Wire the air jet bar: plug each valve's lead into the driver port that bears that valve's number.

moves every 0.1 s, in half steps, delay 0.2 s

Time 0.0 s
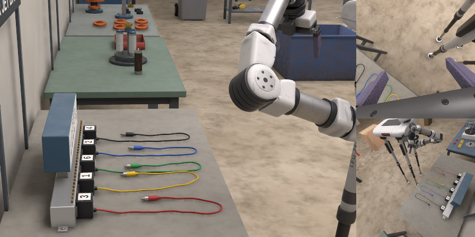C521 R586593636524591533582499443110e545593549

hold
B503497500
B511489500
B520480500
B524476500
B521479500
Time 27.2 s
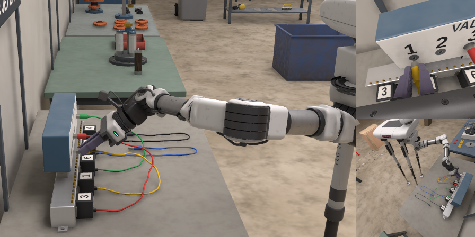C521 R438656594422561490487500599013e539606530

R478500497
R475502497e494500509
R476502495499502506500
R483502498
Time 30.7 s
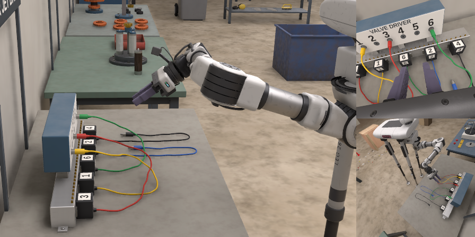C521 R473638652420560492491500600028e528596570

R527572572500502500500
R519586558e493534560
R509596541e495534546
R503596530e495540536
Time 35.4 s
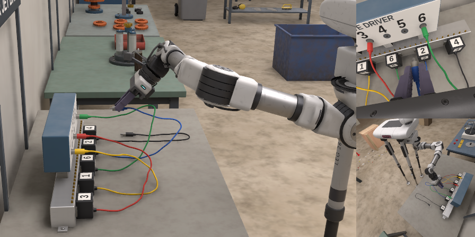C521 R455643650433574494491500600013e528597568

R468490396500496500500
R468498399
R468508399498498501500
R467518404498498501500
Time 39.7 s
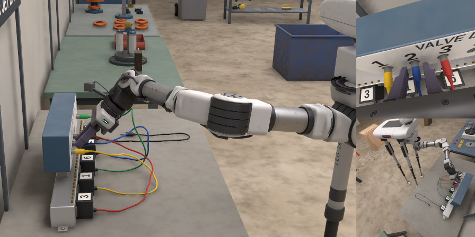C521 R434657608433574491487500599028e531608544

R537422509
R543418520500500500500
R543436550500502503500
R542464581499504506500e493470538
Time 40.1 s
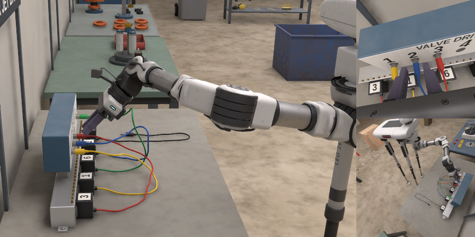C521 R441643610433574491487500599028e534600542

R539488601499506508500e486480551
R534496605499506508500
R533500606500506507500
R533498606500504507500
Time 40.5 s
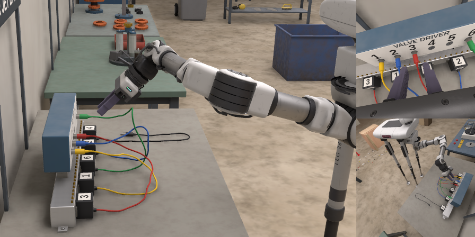C521 R449638629429570493491500600028e532595552

R533498606500504510500
R533498606500506510500
R533504603499506508500
R533512603500506507500
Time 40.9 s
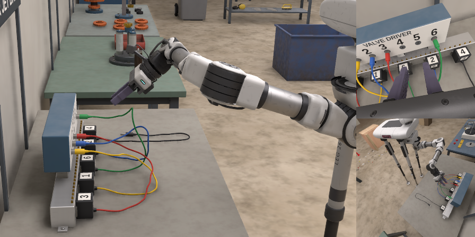C521 R456637651424565496494500600028e528595568

R532524601499504506500
R528536599499504506500
R526550593499504506500
R524560587
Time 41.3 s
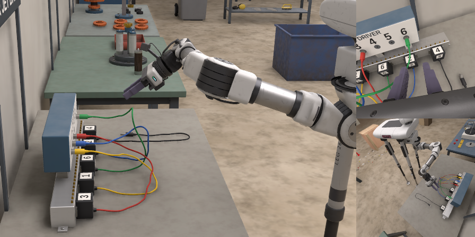C521 R463642673421562498498500600028e527599586

R521572580
R517578572501502502500
R515584566
R513582560
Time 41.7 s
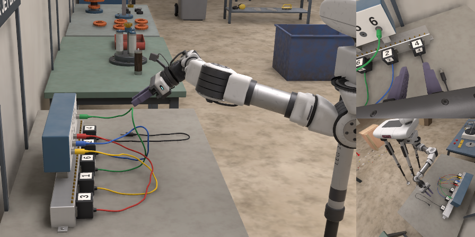C521 R468657690420560499499500600028e528608602

R513572553
R511560544
R507544532
R504532522
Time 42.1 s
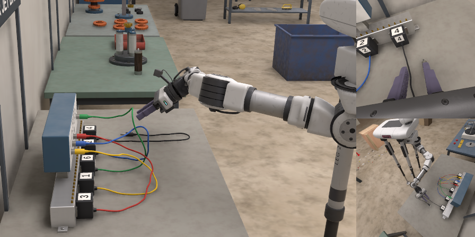C521 R470672702420560499499500600028e531618615

R503514510
R502504503
hold
hold
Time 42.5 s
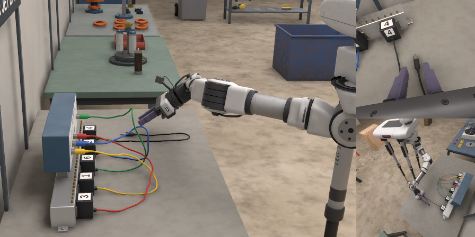C521 R471676704420560499499500600028e532621618

R483512501500498500500
R467522500
R459532499500498500500
R459534499500498500500
R469536499
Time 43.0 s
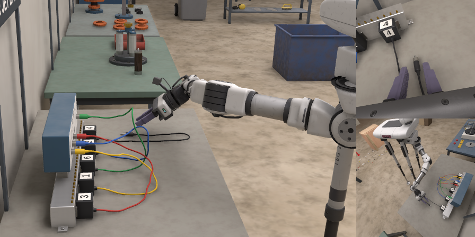C521 R467679705420560498498500600028e533624620

R479532499
R486526498
R493518500
R498512501
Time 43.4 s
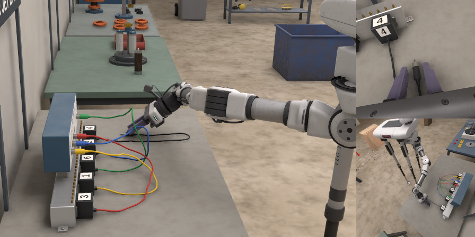C521 R461687704420560497497500600028e535629622

hold
hold
R500502500500500500472
hold
hold
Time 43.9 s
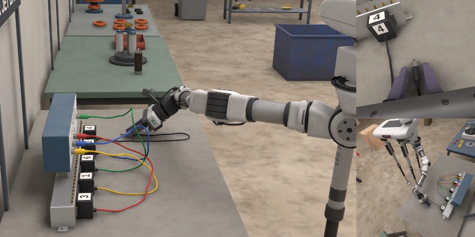C521 R460688704420560498497500600028e535630623

hold
hold
hold
hold
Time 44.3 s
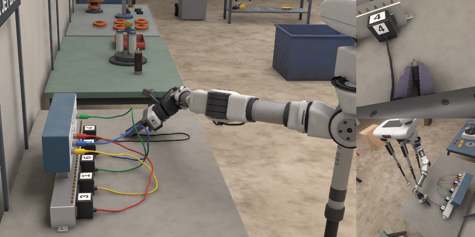C521 R460688704420560497497500600013e535630623

hold
R498474494
R495446486
R490416477
R489402473e483438465
R490394470e487432462
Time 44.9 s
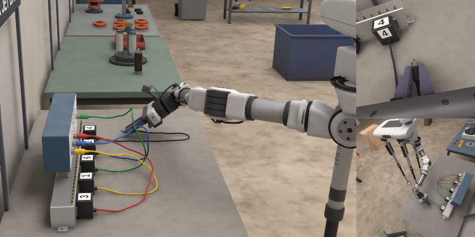C521 R459681702420560498497500600013e532624618

R490394470
R490396470
R488398464
R485408451500498500500
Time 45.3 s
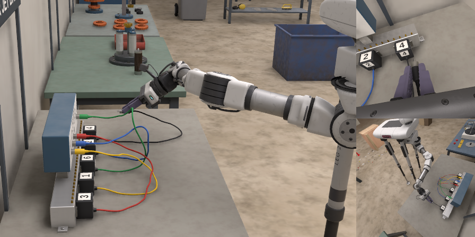C521 R457659696420560498497500600013e530611611

R480422435500496500500
R474444417500496500500
R470466405500496500500
R468484396500494500500
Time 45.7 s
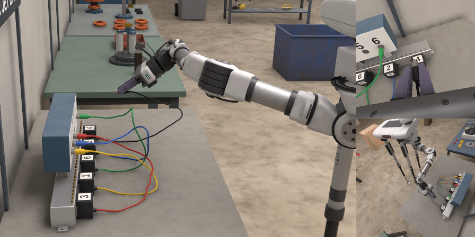C521 R454641685420560497496500600013e528601598

R470496395500494500500
R470500395500494500500
R468502396500494500500
R468506399499494498500
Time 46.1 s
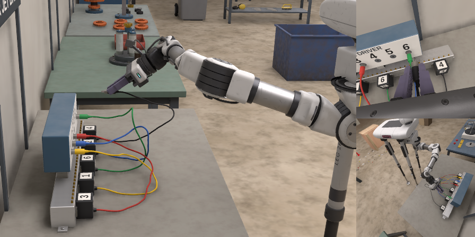C521 R447638663420560494492500600013e527598580

R469516403499494498500
R471536419e503508448
R475554441498496501500
R482564466
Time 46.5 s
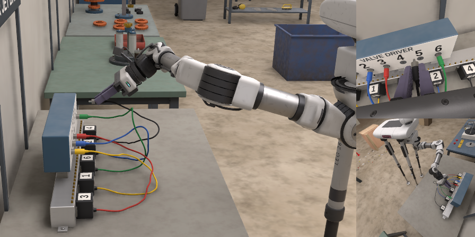C521 R440640642421560491488500599013e527599566

R485566484
R491552494
R494536499
R498518501
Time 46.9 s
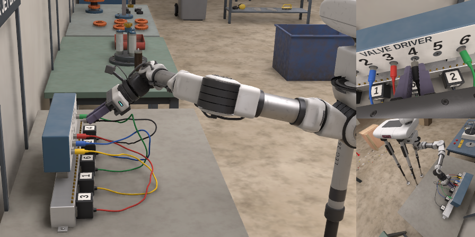C521 R436653635421560489487501599013e526605563

hold
R500500500
hold
R497500500
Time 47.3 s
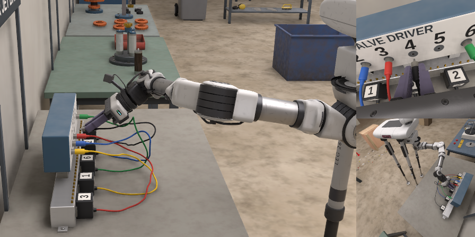C521 R436656635421560489487501599013e526606564

R492500499
R486500498
R484500495
R484500495
R482500496501500502500
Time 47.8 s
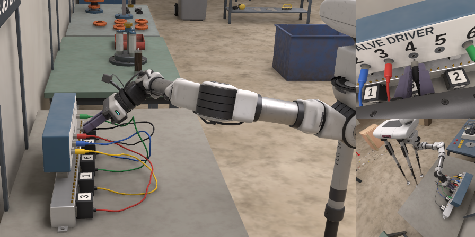C521 R434656635421560489487501599013e526607564

R482500499
R478502497500500503500
R474502495
R476502495
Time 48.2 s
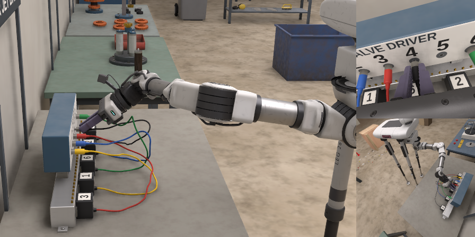C521 R432656635421560489487500599013e525608565

hold
R488502497
R493500498
R497500500501500502500
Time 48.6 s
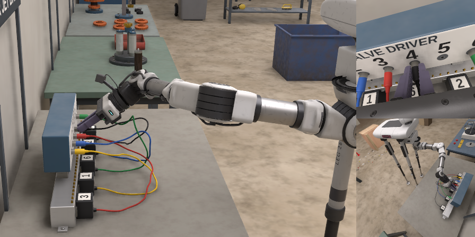C521 R431656634421560489487500599013e525608565

R500500500500500500500
hold
hold
R500500500500500500515
hold
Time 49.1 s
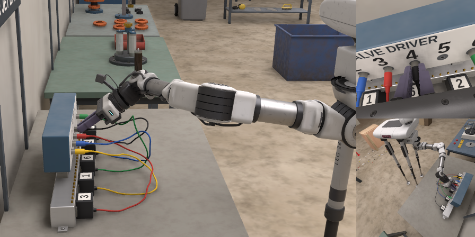C521 R431656634421560489487500599013e525608565

hold
hold
hold
hold
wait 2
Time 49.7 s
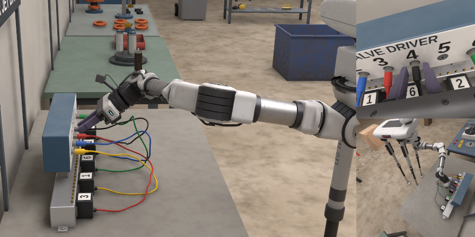C521 R431656634421560489487500599028e525608565

R513480500
R525458503500500500503
R538438504
R551432504500500500511e515450483
R563432507e518446484
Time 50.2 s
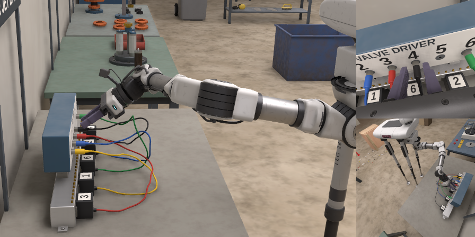C521 R435649635421560490487500599028e527603563

R572440508500500500522e517456482
R574450509e510482480
R572458508500500500506e507494482
R563468507
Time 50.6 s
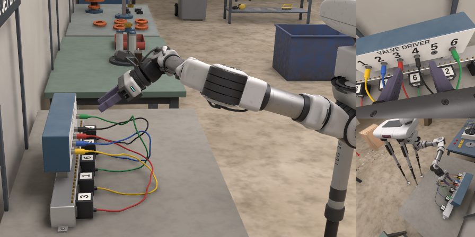C521 R450636636420560490487500599050e530595559

R553474507500498500504
R539480505e503492498
R525486503e498508497
R511494502
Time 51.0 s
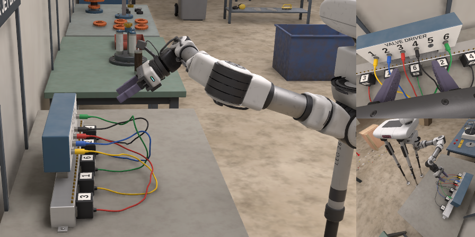C521 R461630638420559490487500599060e531593557

hold
hold
R500500500
hold
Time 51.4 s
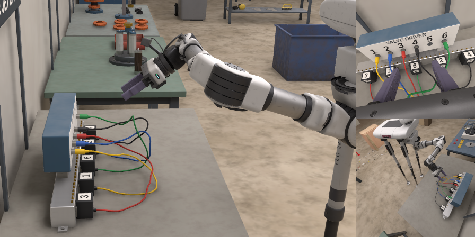C521 R463629638420560489487500599060e531594556

hold
hold
hold
hold
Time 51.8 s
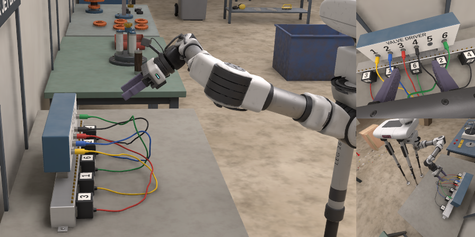C521 R463629638420560489487500599060e531594556

hold
hold
hold
hold
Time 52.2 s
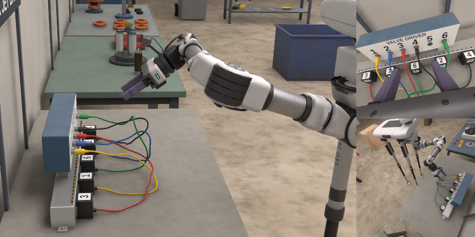C521 R463629638420560489487500599060e531594556

done
